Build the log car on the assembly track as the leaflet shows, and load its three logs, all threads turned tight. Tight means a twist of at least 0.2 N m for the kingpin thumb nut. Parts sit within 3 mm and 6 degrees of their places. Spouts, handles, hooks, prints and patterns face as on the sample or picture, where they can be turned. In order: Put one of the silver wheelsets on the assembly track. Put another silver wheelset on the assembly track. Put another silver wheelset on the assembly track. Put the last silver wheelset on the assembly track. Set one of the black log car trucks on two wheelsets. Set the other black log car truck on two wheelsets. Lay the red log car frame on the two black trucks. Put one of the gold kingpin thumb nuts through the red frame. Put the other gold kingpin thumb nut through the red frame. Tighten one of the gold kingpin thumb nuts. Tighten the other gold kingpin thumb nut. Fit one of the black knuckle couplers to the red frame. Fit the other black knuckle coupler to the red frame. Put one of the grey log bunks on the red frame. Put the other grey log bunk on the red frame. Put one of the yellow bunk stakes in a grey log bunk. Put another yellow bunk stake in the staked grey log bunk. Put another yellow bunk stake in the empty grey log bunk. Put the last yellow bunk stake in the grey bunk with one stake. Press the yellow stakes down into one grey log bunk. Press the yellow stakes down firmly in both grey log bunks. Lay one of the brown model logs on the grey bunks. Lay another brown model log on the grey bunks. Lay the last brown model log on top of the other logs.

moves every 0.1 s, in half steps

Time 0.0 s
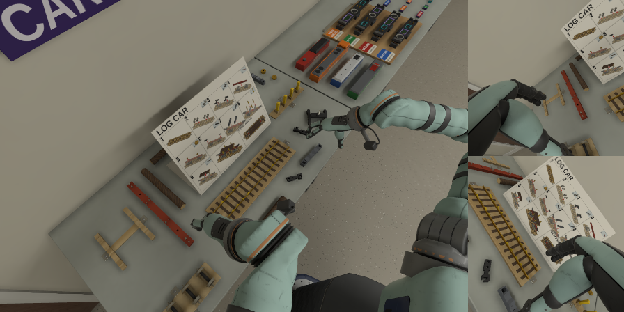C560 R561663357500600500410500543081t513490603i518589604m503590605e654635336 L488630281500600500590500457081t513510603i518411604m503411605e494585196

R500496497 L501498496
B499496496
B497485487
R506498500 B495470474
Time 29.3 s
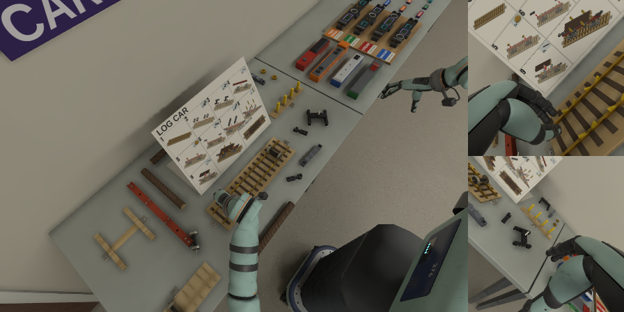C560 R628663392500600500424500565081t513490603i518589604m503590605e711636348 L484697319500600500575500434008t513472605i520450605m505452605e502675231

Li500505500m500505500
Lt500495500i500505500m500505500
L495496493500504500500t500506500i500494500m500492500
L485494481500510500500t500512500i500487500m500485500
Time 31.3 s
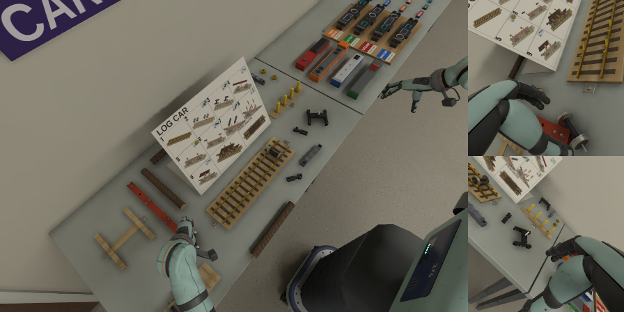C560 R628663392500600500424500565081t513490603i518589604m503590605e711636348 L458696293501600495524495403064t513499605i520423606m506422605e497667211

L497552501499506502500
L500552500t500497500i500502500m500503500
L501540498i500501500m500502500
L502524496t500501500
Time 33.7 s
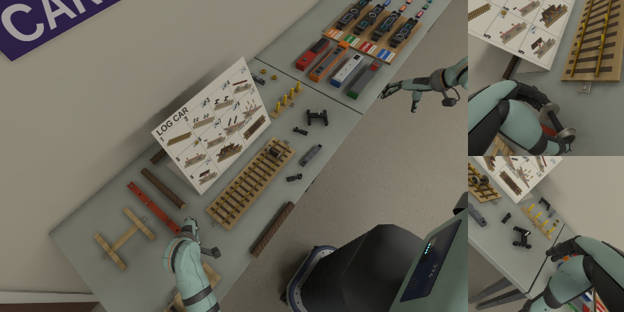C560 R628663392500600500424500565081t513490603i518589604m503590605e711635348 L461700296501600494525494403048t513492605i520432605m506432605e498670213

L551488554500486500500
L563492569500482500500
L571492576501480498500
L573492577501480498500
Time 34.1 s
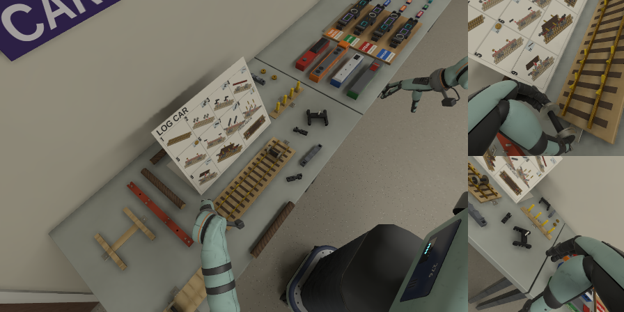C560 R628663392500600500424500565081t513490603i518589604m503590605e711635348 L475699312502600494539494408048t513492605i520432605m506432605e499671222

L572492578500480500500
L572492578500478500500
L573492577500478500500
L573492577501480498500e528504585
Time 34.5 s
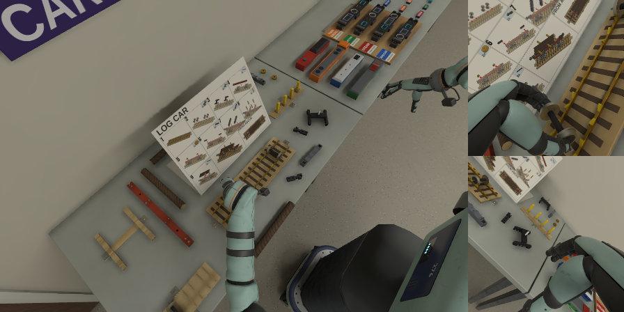C560 R628663392500600500424500565081t513490603i518589604m503590605e711635348 L489698328503600494552493415048t513492605i520432605m506432605e502671238

L571490576501480498500
L571490576500480500500
L573492577500480500500
L572492574502478501500
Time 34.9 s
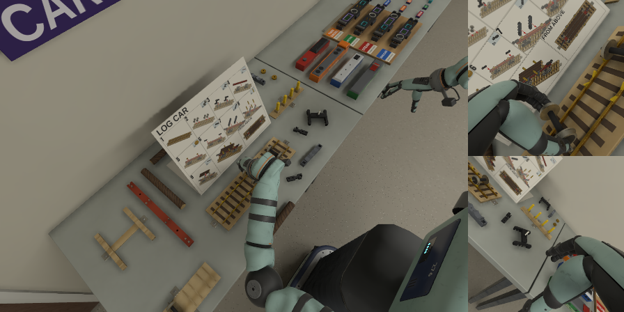C560 R628663392500600500424500565081t513490603i518589604m503590605e711636348 L507697348505600494566492425048t513492605i520432605m506432605e510670258

L568492572502480501500
L559492560501484498500
L547494548501486498500
L528502528502492501500
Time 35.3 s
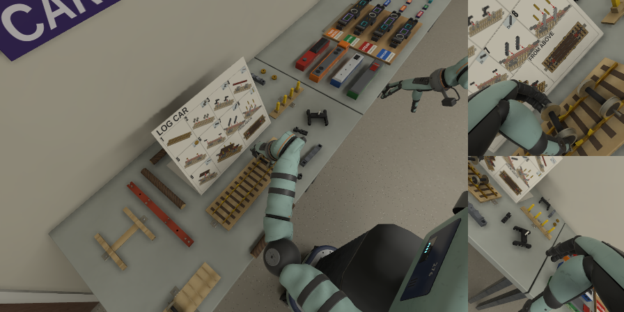C560 R628663392500600500424500565081t513490603i518589604m503590605e711636348 L519696361506600495574492434048t513492605i520432605m506432605e522665273

L514508512502496501500
L504506502
hold
hold
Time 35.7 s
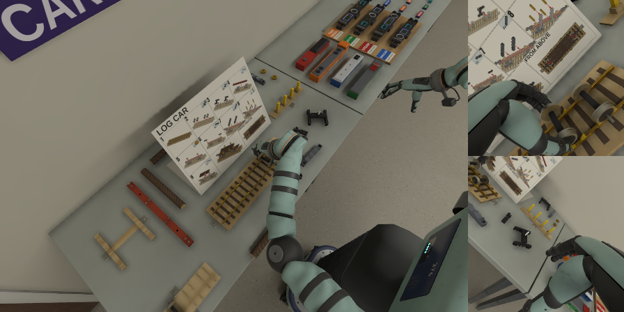C560 R628663392500600500424500565081t513490603i518589604m503590605e711635348 L519698362506600495575493435048t513492605i520432605m506432605e524665275

L502496496
hold
L500498496504502505500
L498502495507502508500
L500510496
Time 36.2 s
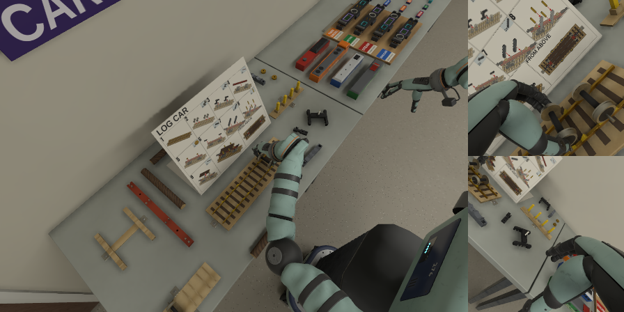C560 R628663392500600500424500565081t513490603i518589604m503590605e711636348 L519699362502600498575497434048t513492605i520432605m506432605e523667274

L502516496
L501518498
L499516497
L500508496
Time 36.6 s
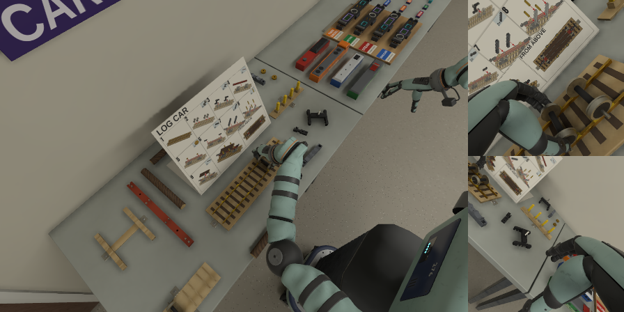C560 R628663392500600500424500565081t513490603i518589604m503590605e711636348 L519703362502600498575497434048t513492605i520432605m506432605e524668273

L500500496
hold
hold
Lt500487499i499505500m499507499
Lt500496500i500502500m500502500
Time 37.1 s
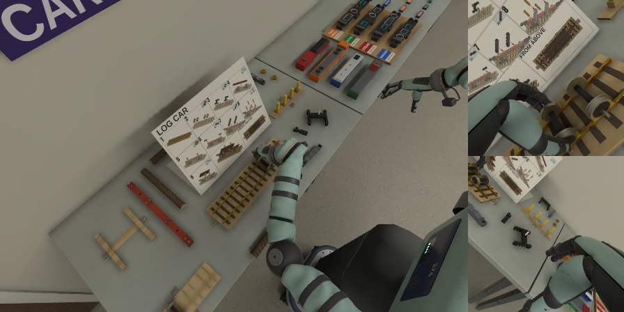C560 R628663392500600500424500565081t513490603i518589604m503590605e711636348 L519703362502600498575497434048t513492605i520431605m505432605e524669273

Lt500501500i500499500m500499500
Lt500501500i500499500m500499500
Lt500502500i500498500m500498500
Lt500502500i500498500m500498500
Lt500505500i500494500m500494500
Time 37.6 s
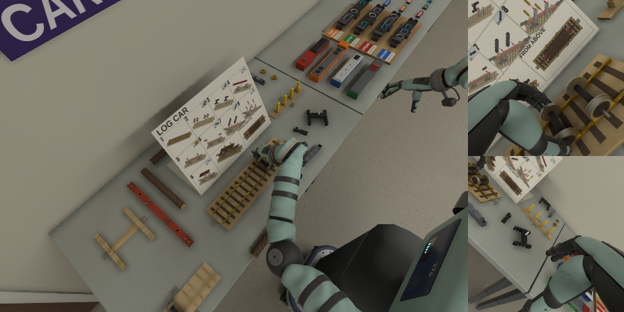C560 R628663392500600500424500565081t513490603i518589604m503590605e711636348 L519703362502600498575497434052t513495605i520430605m506430605e524669273

hold
Lt500503500
hold
L501494498
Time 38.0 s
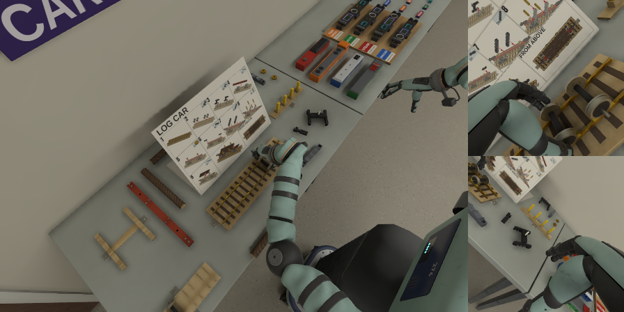C560 R628663392500600500424500565081t513490603i518589604m503590605e711636348 L519703362502600498575497434062t513499605i520424605m506424605e524669273

L501480498
L498466495i500498500m500498500
L491468482
L482480466
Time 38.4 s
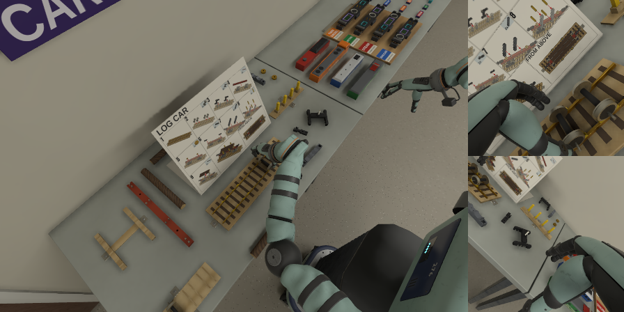C560 R628663392500600500424500565081t513490603i518589604m503590605e711636348 L518698360502600498575497434064t513499605i520423605m506423605e522668272

L469488443e463514458
L456492425e453520439
L449492412e452522427
L446492406
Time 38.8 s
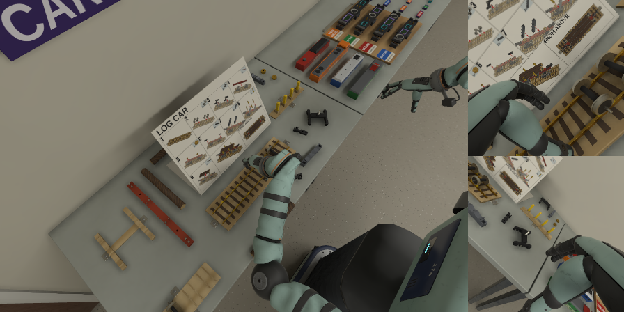C560 R628663392500600500424500565081t513490603i518589604m503590605e711635348 L510697346502600499575498434064t513499605i520422605m506422605e513672259

L444492405
L444494405496498498500
L444494405
L444492405498500499500
